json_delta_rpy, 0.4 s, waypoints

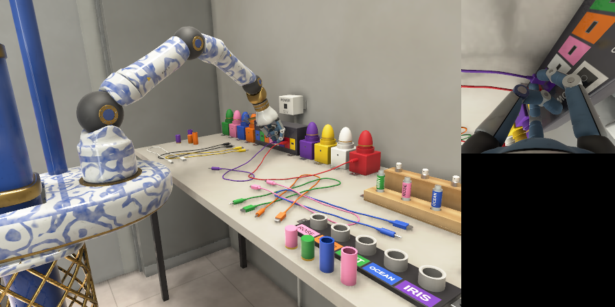R 725 145 54, 40 -2 -92, 92 1 40, 20, tips 0 28 102, 13 -1 144, -13 -1 144. Base. Camera -71 -895 360, 47 84 -26, 86 -50 -7

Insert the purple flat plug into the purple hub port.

{"arm": {"position": {"x": 10.7, "y": -1.6, "z": 0.0}, "rotation": {"roll": -2.0, "pitch": -8.5, "yaw": 0.2}, "grip": 0.04, "thumb": {"thumb_x": 0.0, "thumb_y": -0.3, "thumb_z": 0.0}, "index": {"index_x": -18.5, "index_y": 1.1, "index_z": -8.3}, "middle": {"middle_x": 18.6, "middle_y": 0.8, "middle_z": -8.4}}, "base": {"forward": 0.5, "left": 0.0, "turn_left": 0.0}}
